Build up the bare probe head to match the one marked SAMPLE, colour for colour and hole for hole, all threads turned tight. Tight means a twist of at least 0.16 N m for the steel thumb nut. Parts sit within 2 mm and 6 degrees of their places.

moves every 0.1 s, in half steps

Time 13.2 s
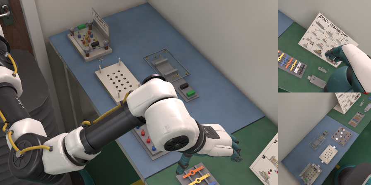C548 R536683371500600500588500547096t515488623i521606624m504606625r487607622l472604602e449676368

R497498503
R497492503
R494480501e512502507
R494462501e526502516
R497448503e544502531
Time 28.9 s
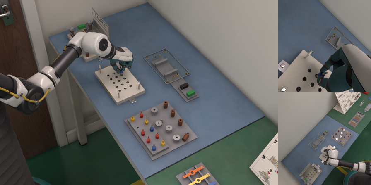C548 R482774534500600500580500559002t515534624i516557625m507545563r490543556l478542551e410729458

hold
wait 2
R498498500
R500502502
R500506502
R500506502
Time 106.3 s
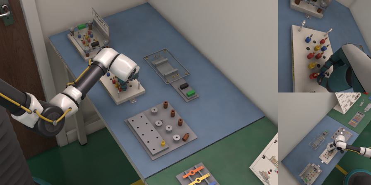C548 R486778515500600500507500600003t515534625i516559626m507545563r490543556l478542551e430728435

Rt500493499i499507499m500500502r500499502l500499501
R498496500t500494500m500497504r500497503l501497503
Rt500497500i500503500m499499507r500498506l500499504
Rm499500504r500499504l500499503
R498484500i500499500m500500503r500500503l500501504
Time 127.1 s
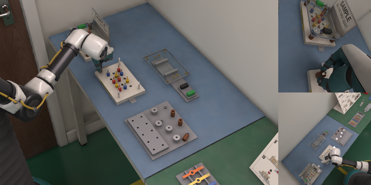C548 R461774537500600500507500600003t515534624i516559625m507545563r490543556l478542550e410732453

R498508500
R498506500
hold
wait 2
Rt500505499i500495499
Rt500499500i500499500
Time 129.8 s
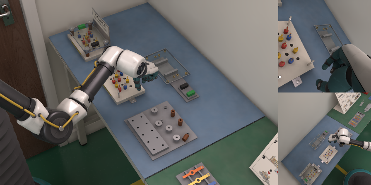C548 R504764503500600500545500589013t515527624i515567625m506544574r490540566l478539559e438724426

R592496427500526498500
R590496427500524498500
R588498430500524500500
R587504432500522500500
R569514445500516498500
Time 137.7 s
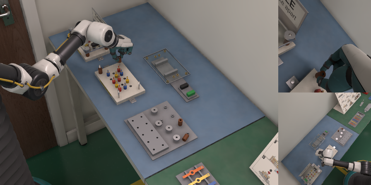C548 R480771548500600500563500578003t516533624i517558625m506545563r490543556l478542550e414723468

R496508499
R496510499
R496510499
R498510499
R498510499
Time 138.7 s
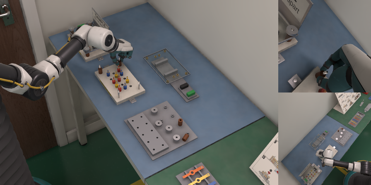C548 R480776548500600500563500578003t516534624i517558625m506545563r490543556l478542550e414723467

Rt501507498i500492498
Rt500502500i500498500
Rt500498500i500501500
Rt500496500i501503499
Rt500494500i500507499m500500501r500499501l500500501
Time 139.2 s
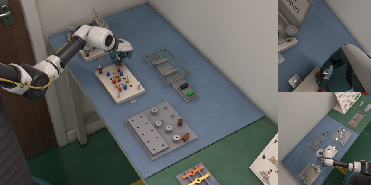C548 R480776548500600500563500578006t516532624i516560626m506545563r490543556l478542550e414723467

Rt499494500i499507499m500498504r500498504l500499503
Rt500497500i499505500m500497506l501497504
Rt499499500m500498508r500498506l500499504
R498490500m500500506r500500504l500499502
R498472500r500500503l500500502
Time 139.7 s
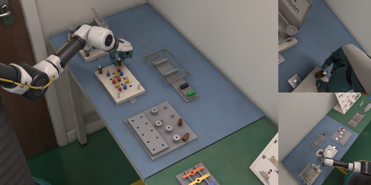C548 R480775548500600500563500578013t515527624i516567625m507543572r490541562l478540555e414723467

R501452496m500500502r500500502
R511438479m500501502r500500502l501500502
R529440456500502500500r500500502
R548460433500504500500r500500502l500500502
R561482418500506500500l500500502
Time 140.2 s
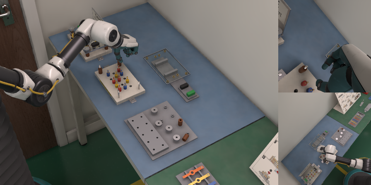C548 R487764539500600501564499577014t515527624i516567625m507544574r490541565l478539558e417725462

R567496408498506500500
R567496408500506500500
R565496409500506500500l501500501
R565496409500506500500
R565494409500506500500
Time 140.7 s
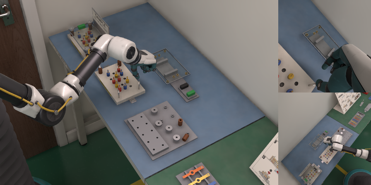C548 R503764517500600500568500573014t515527624i516567625m507544574r490541566l479539559e429726444

R567496408500506500500
R567496408500508500500
R567496408500508500500
R567496408500508500500
R567496408500506498500
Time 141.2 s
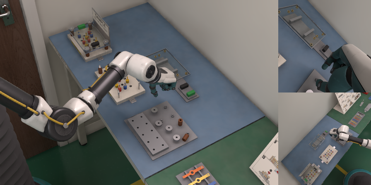C548 R520764494500600500572500569014t515527624i516567625m507544574r490541566l479539559e441721426

R565496411500506498500
R565498409500506500500
R562502413500506500500
R552512426
R534526453
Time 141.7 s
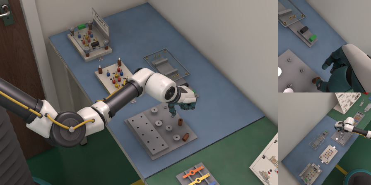C548 R535766474500600500575500566014t515527624i516567625m507544574r490541566l479539559e450713414

R515530478
R501520496
hold
hold
hold
hold
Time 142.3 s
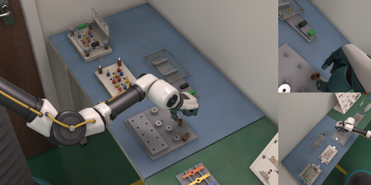C548 R536770473500600500575500566014t515527624i516567625m507544574r490541566l479539560e450713415

R498512499498502500500
R498526500
R496532501
R498526500
R496514501
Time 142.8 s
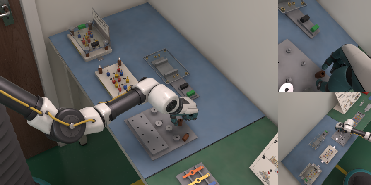C548 R536777473500600500576500565014t515527624i516567625m507544574r490541566l479539560e449714419

R496504499
hold
R498496499
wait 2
Rt500504500i499496500
hold
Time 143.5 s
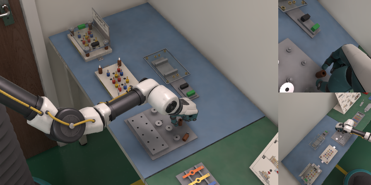C548 R536777472500600500576500565013t515527624i515567625m507544574r490541566l479539560e449714419

Ri500496500
Rt500503500i500496500
Rt500503500i500496500
Ri500496500
Rt500503500i501495500
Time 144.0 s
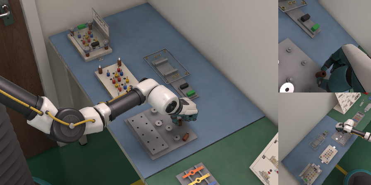C548 R536777472500600500576500565005t515532624i515561626m507544574r490541566l479539560e448714419

Rt500499500i500499500
Rt501503499i501496498
Rt501508498i501492497m500500497r500500497l500500498
Rt501511497i502489497
Rm500500497l500500497
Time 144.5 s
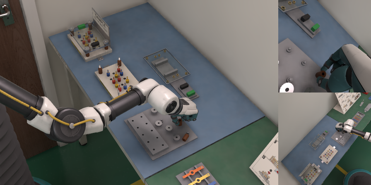C548 R536777472500600500576500565003t516533624i516559625m507544572r490541564l479539558e449714419

R496484501i502490497m500500497r500500497
R496464501t500510497i501489496m500500497l501500498
R490438502m500500497r500500497l501501498
R479420507m500500497r500500497l501501498
R456424521
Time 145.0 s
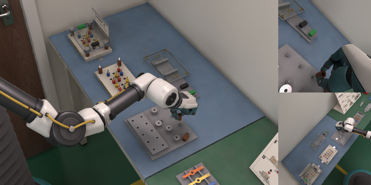C548 R536770473500600500576500565003t515534624i516559625m507544568r490541560l479540555e449713413

R425454540m500500497r500501497l500500498
R403484552
R394496558i502490497m500500497l500500498
R394496558
R396498557m500501498r499501499l500501499
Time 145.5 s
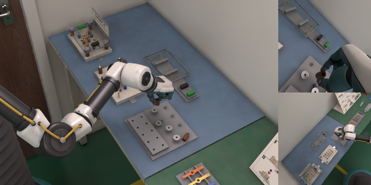C548 R516762483500600500576500565003t515534624i516559625m507544564r491541557l479540552e441719409

R396498557
R394498558
R396498557
R400498556
R416500546
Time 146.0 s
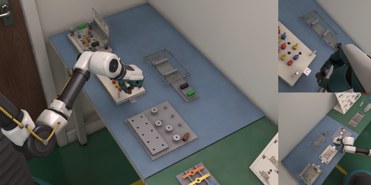C548 R489762498500600500576500565003t515534624i516559625m507545563r490542557l478541552e423732421

R436508536
R462512521
hold
R496500501t502510497r500501499l500501499
hold
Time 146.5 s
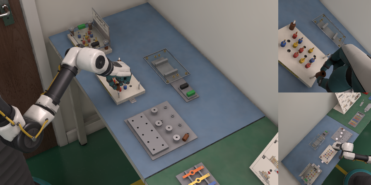C548 R480764503500600499576500565003t515534624i516559626m507545563r490542556l478542551e414735427

hold
hold
hold
R497498503
hold
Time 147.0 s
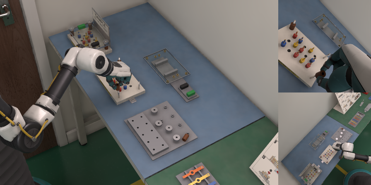C548 R480764503500600500576500565003t516534624i516559626m507545563r490543556l478542551e414736427

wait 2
R498498500
R500502502
R502506501
R502508501
R500508500
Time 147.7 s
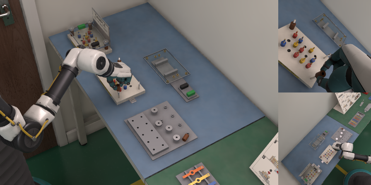C548 R481766504500600500576500565003t516534624i516559626m507545563r490543556l478542551e414736427

R498510500
R498510500
R498510500
R498510500
R498510500
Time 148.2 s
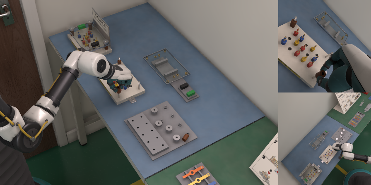C548 R481768504500600500576500565003t516534624i516559626m507545563r490543556l478542551e413736427

R498510500
R498510500
R498510500
R498510500
R498510500
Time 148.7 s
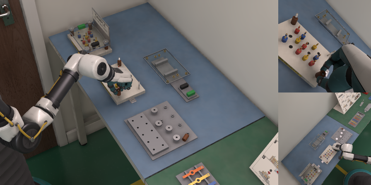C548 R481771504500600499576500565003t516534624i516559626m507545563r490543556l478542551e412736427

R498510500
R498510500
R498510500
R498510500
R498510500
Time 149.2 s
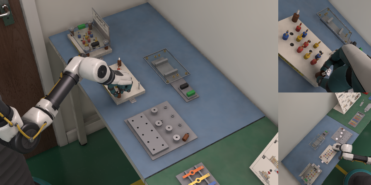C548 R481775504500600499576500565003t516534624i516559626m507545563r490543556l478542551e412736427

R498508500
R498504500
hold
hold
Rt500507498i500493497
Rt500501500i500498500
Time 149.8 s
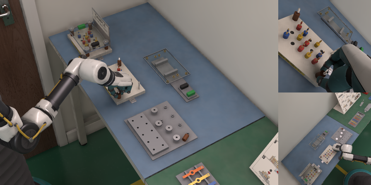C548 R481776504500600500576500565003t516534624i516559625m507545563r490543556l478542551e412736427

Rt500498500i500502500
Rt500496500i500503500
Rt500496500i500504500
Ri500503500
Rt500499500i500503500m500498503r500499504l501498502
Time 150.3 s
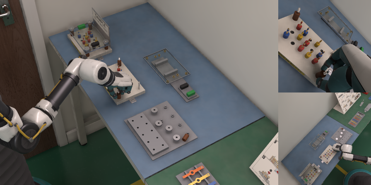C548 R481776503500600499576500565010t516529624i516563626m507545563r490543556l478542551e412736427

Ri499502500m500499504l500499503
R498490500t499499500m499499508r500498507l501498506
R498472500m499501505l500499503
R503454497502502500500m500500503r500500504l501498504
R523442482502510500500m500500502r500500502l501499503
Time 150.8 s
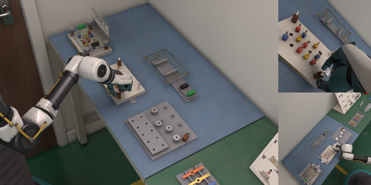C548 R481772503500600500576500565011t515528624i515565626m506544570r490541563l478540556e413736426

R545446465500522500500m500500502r500500502
R570464447498538500500m500500502l500500502
R584484437500550500500m500500502r500500502
R591496431500558500500m500500502r500499501
R593496431500562498500m500500502
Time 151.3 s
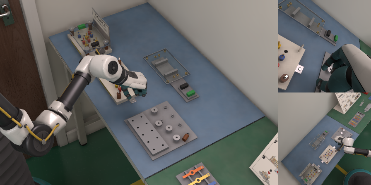C548 R498766491500600500593500537011t515528624i515565626m506544573r490541566l479539559e425731420

R591496431500564498500
R591496431500564498500
R591496431500564500500
R592496429498564500500
R592496429498562500500
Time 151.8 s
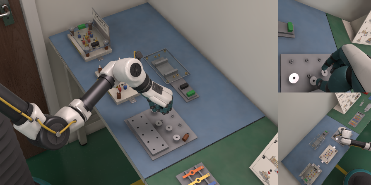C548 R521765473500600501599501484011t515528624i515565626m507544574r490540566l479539559e437724422

R589498432500558498500
R585500435500552498500
R573506444500544498500
R547518462498526499500
R519526483
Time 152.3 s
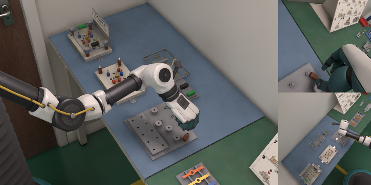C548 R540767459500600500585500447011t515528624i515565626m507544574r490540566l479539559e447715432

R501520498500500500500
hold
hold
hold
hold
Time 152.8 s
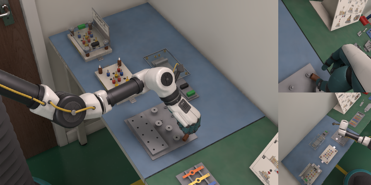C548 R541770459500600500585500447011t515528624i515565626m507544574r490540566l479539559e447715434

R496516499
R496534499
R494546499
R496540501
R496524499
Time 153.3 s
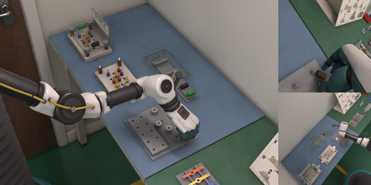C548 R540779459499600500585501447011t515528624i515565626m507544574r490540566l479539559e447715437

hold
R496496501
R496496499
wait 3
R497494497
hold
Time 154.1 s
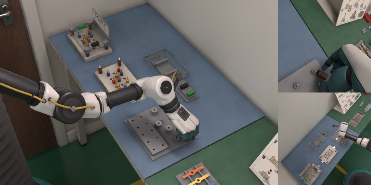C548 R540780459500600500585500447011t515528624i515565626m507544574r490540566l479539559e446715438

hold
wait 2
R498498500
hold
R496500501
R496500499
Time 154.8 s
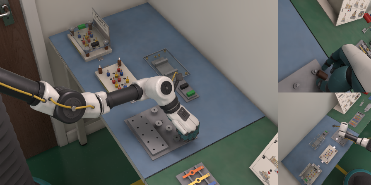C548 R541780458500600500585500447011t515528624i515565626m507544574r490540566l479539559e447715438

R496500499
hold
R498496500500498498500
hold
hold
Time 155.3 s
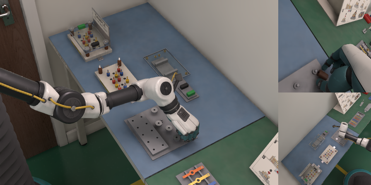C548 R541781458500600500585500448011t515528624i515565626m507544574r490540566l479539559e446715438

hold
R496496499t500504500i501494500
hold
Rt500504500i501494499
Rt500504500i500494499
Rt500501500i500496500
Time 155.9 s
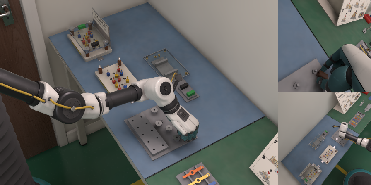C548 R541781458500600500585500448004t515532624i516559626m506544574r490540566l479539559e446715438

Rt500503499i500496499
Rt501507497i502492497m500500497r500501498l500501498
Rt501511497i502489496r500500497l501500497
Rt501511497i502491497m500500497l501501497
Rt501511497i501490497m500500497r500500497l501501497
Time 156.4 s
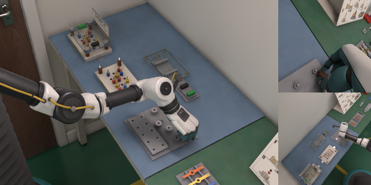C548 R541781458500600500585500448003t515533624i516558625m507544571r490540563l479540557e446715438

Rm500500497r500500497
Rm500500497l500500498
Rm500500497r500500497l500500498
R498494499500498500500
R502490491500478500500i502490496m500500497r500501497l500501498
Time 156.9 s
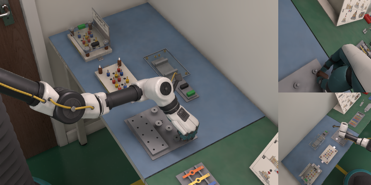C548 R541781458500600500586500449003t515533624i516558625m507544567r490540559l479540553e446715438

R506484482500456500500
R508486473500434500500m500500497r500501498l500501498
R510490473500420500500
R510494473500414500500
R511496475500416500500m500501499r499501499
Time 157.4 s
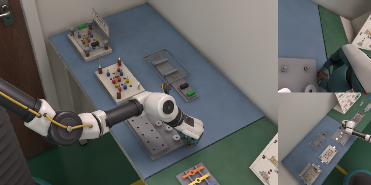C548 R544779453500600499600500507003t515533624i516558625m507544563r490541557l478541551e446716418

R509504479502430500500
R508510484502450500500
R504508491500474500500
R501500496500490500500
hold
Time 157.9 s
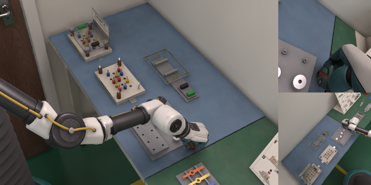C548 R545781450500600500593500536003t515533624i516558625m507545563r490542556l478542551e450712413

hold
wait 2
R496498501
R495498503
hold
hold
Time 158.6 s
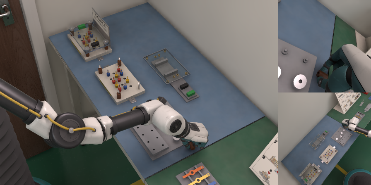C548 R545782450500600500593500536003t515533624i516558625m507545563r490542556l478542551e449712413

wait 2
R498498500
R498502500
R498504500
R498504499
hold
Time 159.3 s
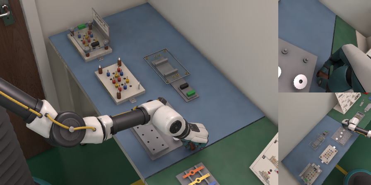C548 R545782450500600500593500536004t515533624i516557625m507545563r490542556l478542551e450713414

R496496501
hold
hold
hold
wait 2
Rt501507498i500495498r500501500
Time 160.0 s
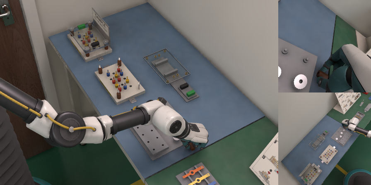C548 R545782450500600500593500536004t515533624i516557625m507545563r490542556l478542551e450713414

Rt500501500i500499500r500501500
Rt500498500i500502500r500499500
Rt500496500i500504500r500499500
hold
hold
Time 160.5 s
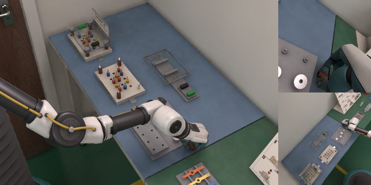C548 R545782450500600500593500536008t515529624i516560625m507545563r490541556l478542551e450713414

hold
Rt500499500
Rt500501500
Rt500501500
R496494501495500497500i500502500
R495490503484498493500
R491488506470498487500i500502500m500500502r500500502l500499501
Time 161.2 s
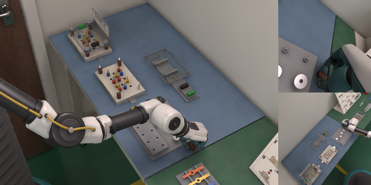C548 R545782450502600494593500536009t515529624i516563625m507545563r490541556l478541551e449713414

R490492509457496481500t500499500m500499507l501497503
R490496511445496476500i499502500m500498507r500499506l501498505
R491500512439496475500m500498505r500499504
R491502512438496473500m500499504
R490502511436496474500i500500501r500500502l500500502
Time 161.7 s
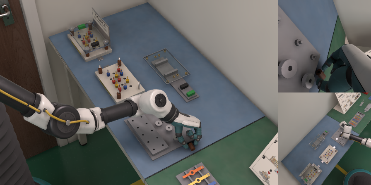C548 R544782451522584450592500539010t515529624i515565625m507542571r490540562l479539556e443719427

R492502508445496478500r500500502
R493498506468496485500m499501502r500500502l500500502
R496496501488498493500r500500502
Rr500500502l500500502
Rm500500501r500500502
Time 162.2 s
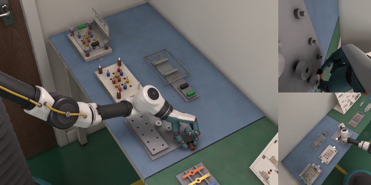C548 R544782451529571435591500541011t515529624i516565626m506543573r490540565l478539559e441720436

Rm500500501
hold
hold
R498494499
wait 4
R498498499
R498500499
R498500499
